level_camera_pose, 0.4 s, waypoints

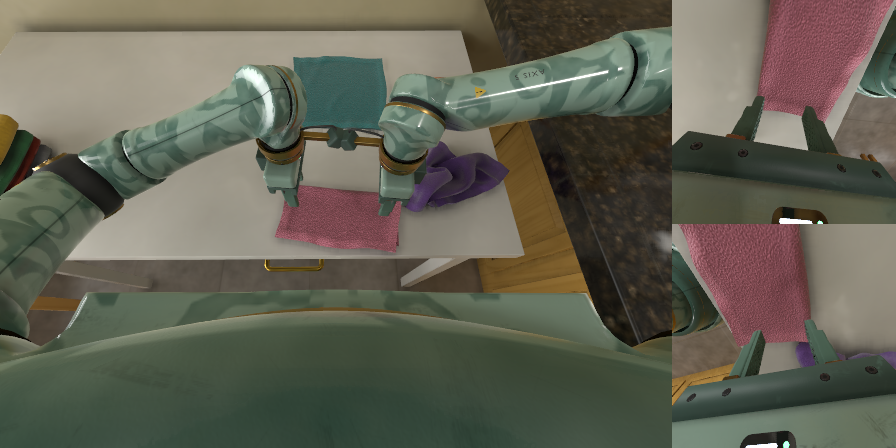R 97 445 230, 0 100 -3, 10 3 99, 52. L -82 444 249, 0 100 -3, -9 -3 -100, 50. Base. Head 0 69. Camera 1291, 0 93 36, 100 0 0
R524611308500600497510503599052 L480611312500600497491497400050 B500500500 E500500

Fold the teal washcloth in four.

R526606326501600498504502600050 L477606330501600499497499400050
